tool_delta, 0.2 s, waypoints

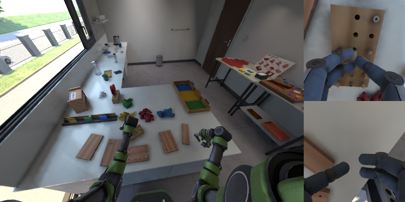R 392 806 360, 1 100 -3, 66 -3 -75, 14, tips 0 -16 130, 12 15 130, -12 14 130. L -179 803 470, 0 100 3, -56 -3 83, 0, tips 0 8 145, 12 -9 147, -12 -5 145. Base. Head -6 43. Camera 1710, 0 69 73, 100 0 0

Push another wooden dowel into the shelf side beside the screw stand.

R500500500500500500501t500500500i500501501m500499499 L500500494t500496498i500507498m500500500 B500500500
